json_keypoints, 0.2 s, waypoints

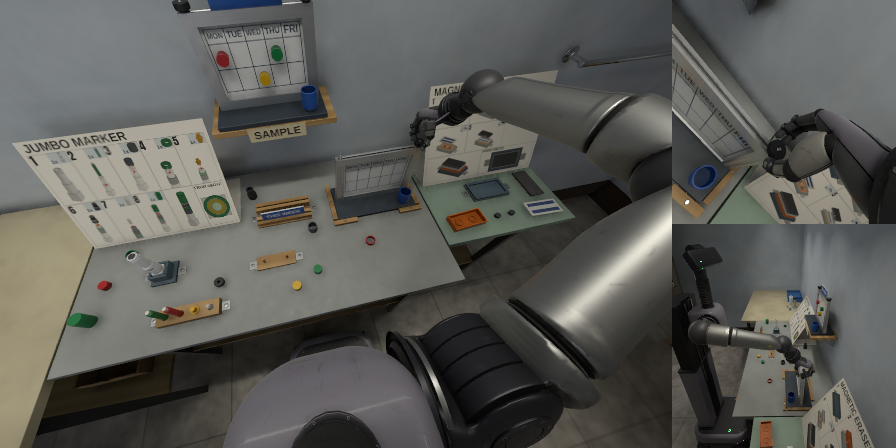R 562 -338 1007, -1 0 -100, 100 9 -1, 29, tips 13 18 104, 20 61 105, 6 60 105, -9 34 52. Base. Head -12 59. Camera 117 -17 1409, 51 -10 -86, -20 -98 0
{"arm": {"points": [563.5, -337.6, 1127.1, 537.3, -340.2, 1007.5, 586.6, -335.9, 1006.8], "thumb": [12.9, 18.4, 104.0], "index": [19.8, 60.6, 104.9], "middle": [5.5, 60.4, 104.6], "ring": [-8.7, 34.2, 51.7]}, "base": [0.0, 0.0, 0.000], "head": [-0.206, 1.028]}

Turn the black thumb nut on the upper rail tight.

{"arm": {"points": [561.4, -341.0, 1127.3, 540.8, -355.5, 1007.3, 581.7, -326.3, 1007.2], "thumb": [12.7, 18.1, 104.0], "index": [19.8, 61.3, 104.9], "middle": [5.5, 61.4, 105.6], "ring": [-8.0, 33.7, 54.0]}, "base": [0.0, 0.1, 0.000]}
